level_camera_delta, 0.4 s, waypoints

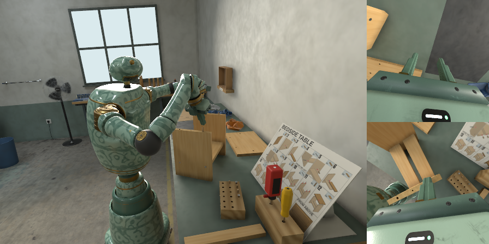R 70 313 897, 27 91 32, 77 0 -64, 0. L 90 431 1417, -1 100 0, -12 0 99, 50. Base. Camera 1443, -2 32 95, 100 7 0

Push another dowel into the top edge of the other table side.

R500508501500500501500 L500501499500501499500 B500500500
